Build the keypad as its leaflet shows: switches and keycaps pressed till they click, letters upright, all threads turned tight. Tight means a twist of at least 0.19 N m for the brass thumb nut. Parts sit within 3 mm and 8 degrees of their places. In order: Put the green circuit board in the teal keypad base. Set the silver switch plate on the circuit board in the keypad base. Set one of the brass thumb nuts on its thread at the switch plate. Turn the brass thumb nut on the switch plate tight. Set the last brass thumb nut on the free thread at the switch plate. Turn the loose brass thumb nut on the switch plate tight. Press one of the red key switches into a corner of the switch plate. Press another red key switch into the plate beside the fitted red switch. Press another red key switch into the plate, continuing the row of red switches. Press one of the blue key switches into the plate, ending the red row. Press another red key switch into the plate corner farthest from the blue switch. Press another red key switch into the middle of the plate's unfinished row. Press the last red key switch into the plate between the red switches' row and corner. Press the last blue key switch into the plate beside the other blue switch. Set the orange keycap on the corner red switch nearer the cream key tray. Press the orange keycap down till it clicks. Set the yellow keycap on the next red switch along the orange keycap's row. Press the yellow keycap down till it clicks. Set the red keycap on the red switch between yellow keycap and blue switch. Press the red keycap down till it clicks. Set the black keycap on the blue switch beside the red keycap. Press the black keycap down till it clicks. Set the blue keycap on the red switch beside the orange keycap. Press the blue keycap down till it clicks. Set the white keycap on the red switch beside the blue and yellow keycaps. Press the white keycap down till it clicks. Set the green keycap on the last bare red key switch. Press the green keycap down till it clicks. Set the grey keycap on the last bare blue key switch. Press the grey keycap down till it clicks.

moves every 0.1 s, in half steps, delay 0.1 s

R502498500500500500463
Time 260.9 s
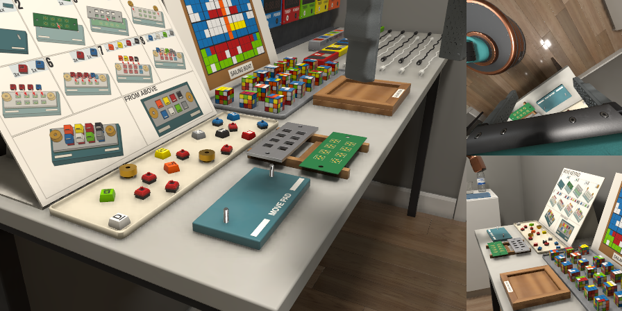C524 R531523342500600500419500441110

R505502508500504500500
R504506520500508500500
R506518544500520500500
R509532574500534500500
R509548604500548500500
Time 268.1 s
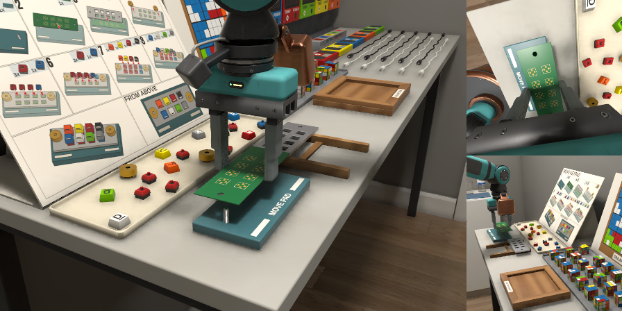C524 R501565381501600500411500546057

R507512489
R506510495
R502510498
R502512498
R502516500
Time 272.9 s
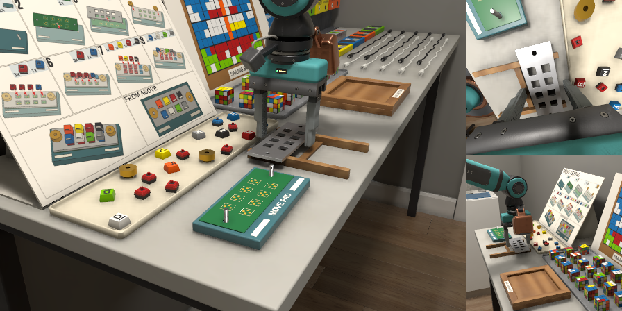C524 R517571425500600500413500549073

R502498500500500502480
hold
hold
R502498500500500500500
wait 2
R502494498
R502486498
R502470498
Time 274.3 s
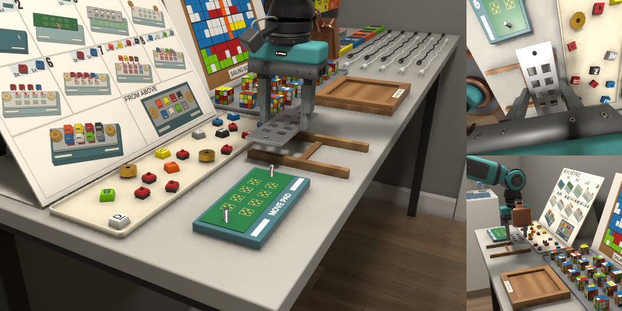C524 R516563423500600500413500549058

R447488382500496500500
R440502369
R440506367498496500500
R444508372498496500500
R452508392
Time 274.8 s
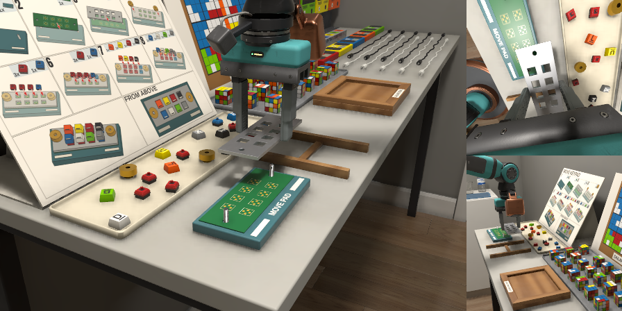C524 R504561399501600501412500547058

R464506417
R477502448
R490502473
R497498488
hold
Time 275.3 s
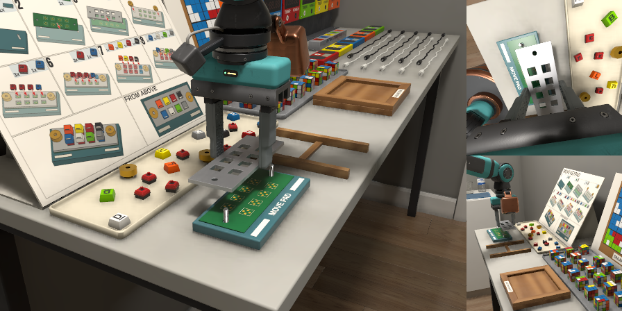C524 R498563386501600500411501546058

hold
hold
hold
R509502487
R516506476
R521508468
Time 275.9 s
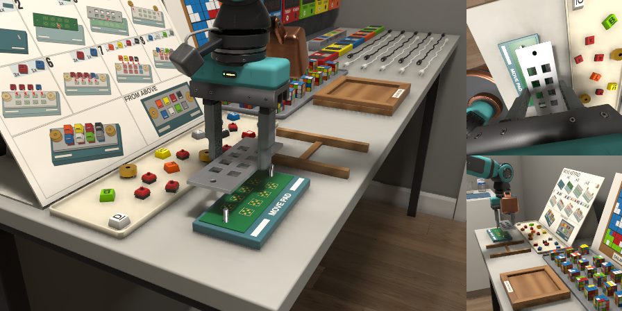C524 R498563384500600500411501546058

R521508470
R516510476
R513510483
R507510489
R505508493
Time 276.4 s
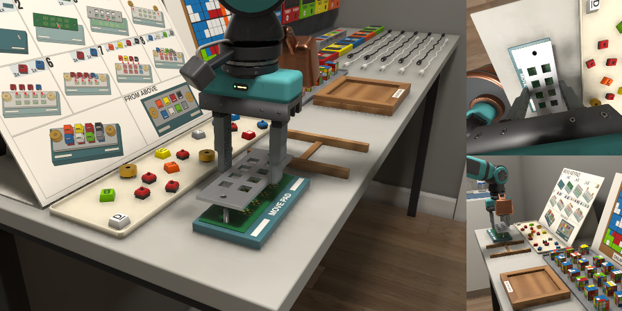C524 R501565379500600500411500546058

R504508498
R502510500
R502514500
R502518500
R502518500
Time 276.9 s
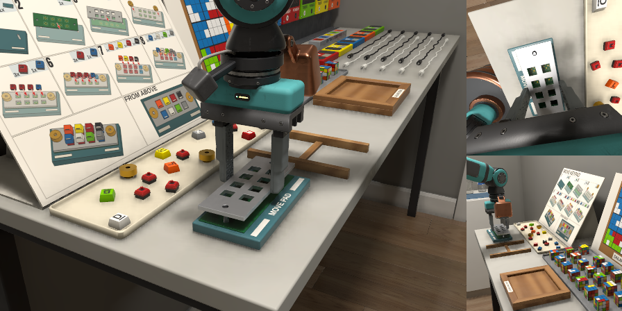C524 R502568379500600500411501546058

R502516500
hold
hold
hold
R502496500
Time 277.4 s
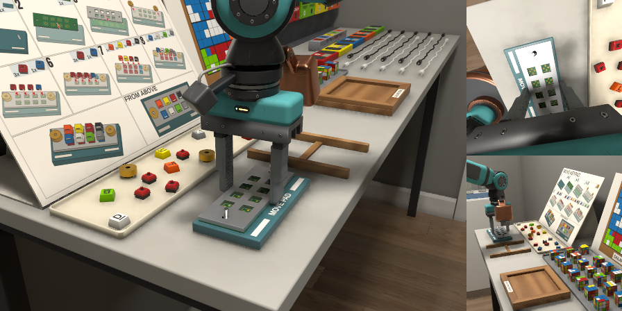C524 R501571379500600500411500546058

R500494498
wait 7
R502494500
R504492500
hold
R504496500
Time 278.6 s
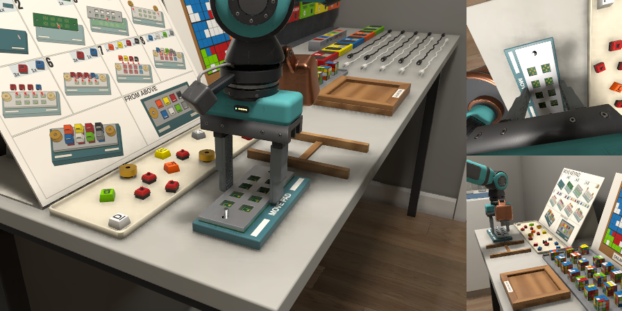C524 R501570379501600500411501546058

hold
hold
R502502500
R504506500
hold
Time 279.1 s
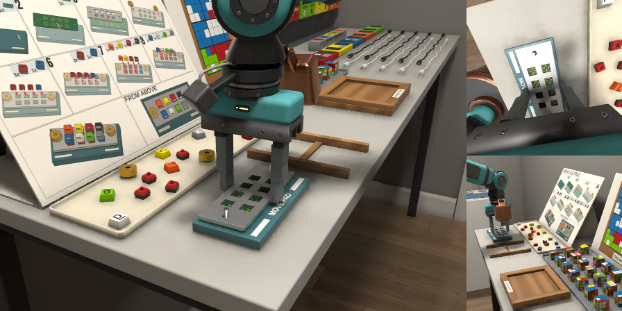C524 R502571379500600500411500546058

hold
hold
R502496502
R504492502
hold
R502494500
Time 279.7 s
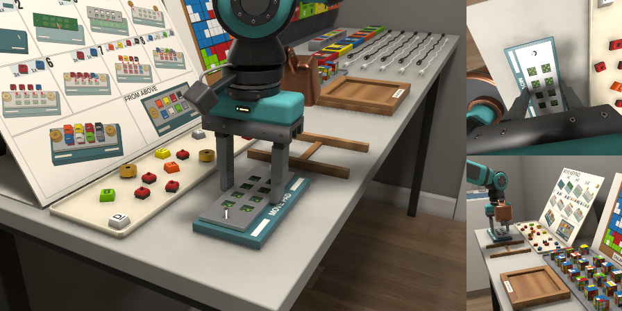C524 R502571379501600500411501546058

R502496500
hold
R502502500
R502504500
R502506500
hold
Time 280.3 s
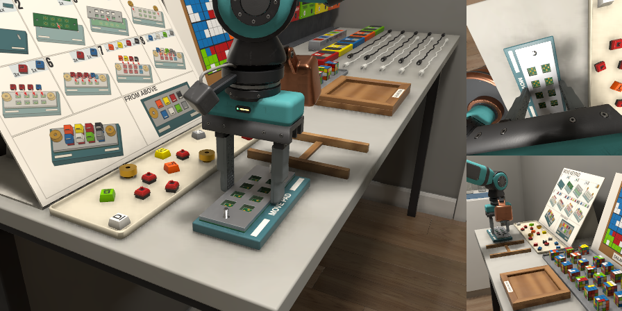C524 R502571379500600500411500546058

hold
R502498498
R502494498
hold
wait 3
R502500500
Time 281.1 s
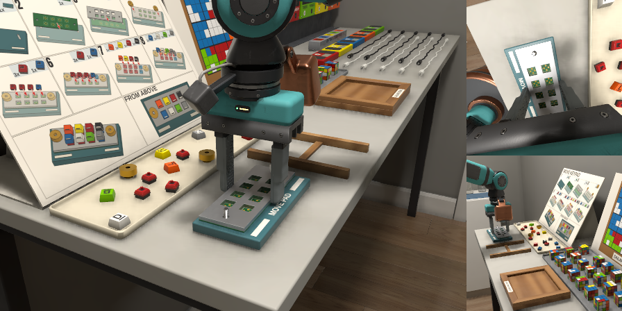C524 R502571379501600500411501546058

R502504500
R502506500
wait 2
R502498500
R502492500
hold
R504494500
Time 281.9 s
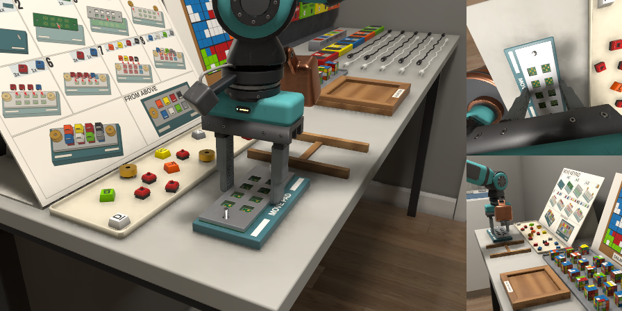C524 R502571379500600500411500546058

hold
R504498500
R502502500
R502506500
hold
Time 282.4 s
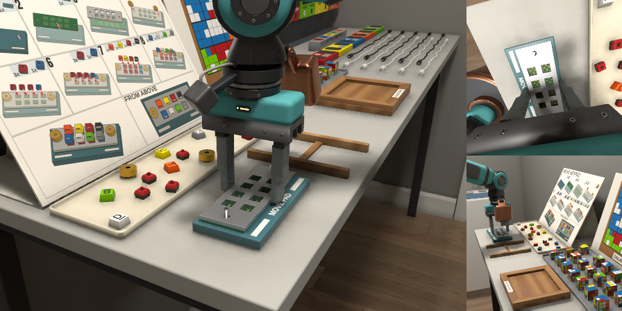C524 R502571379500600500411500546058

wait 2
R502496500500496500500
R502492500
hold
R502494500500500500500
R502496500500502500500
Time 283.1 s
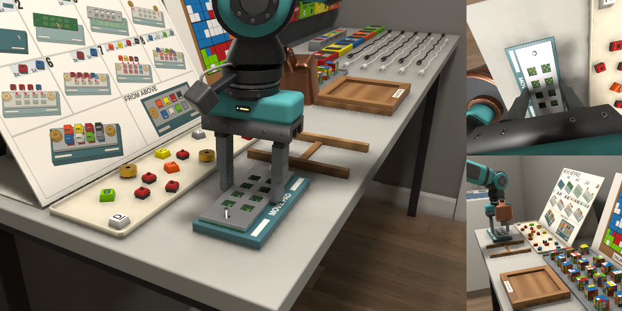C524 R502571379501600500411501545058

hold
R502502500
R502506500
hold
hold
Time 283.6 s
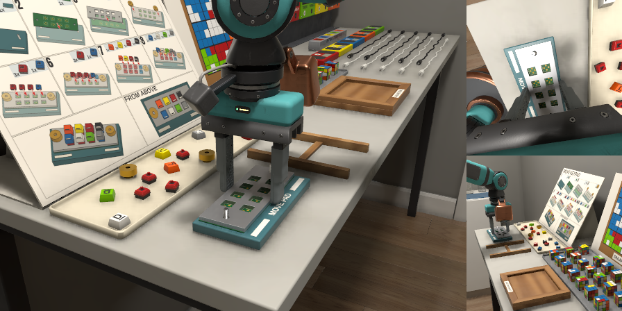C524 R502571379500600500411500546058

hold
R502498500500502500500
R504494500500504500500
hold
R504494500500500500500
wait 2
R502500498
R502504500
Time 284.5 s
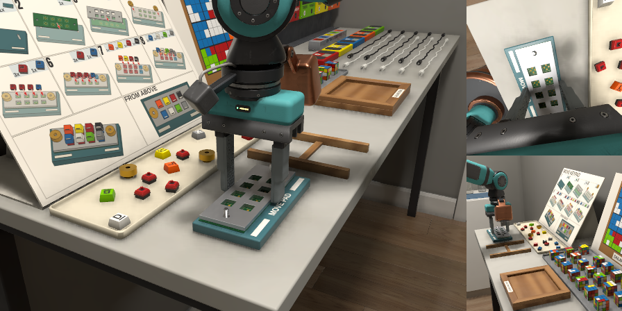C524 R502571379501600500411501546058

R502506500
R502504500
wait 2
R502498500
R502492500
hold
R502494500
hold
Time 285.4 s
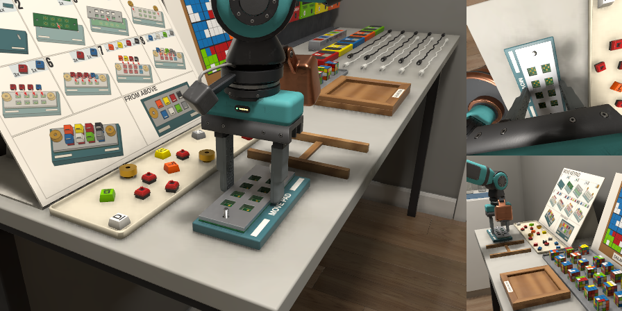C524 R502571379501600500411501546058

hold
R502502500
R502506500
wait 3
R502496500
R502492500
hold
R504494500
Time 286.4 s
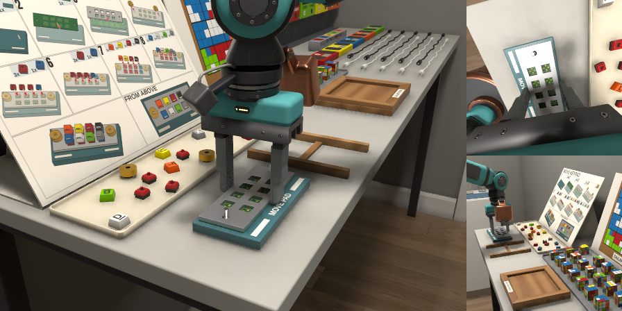C524 R502571379501600500411501546058

hold
hold
R502502500
R502506500
hold
hold
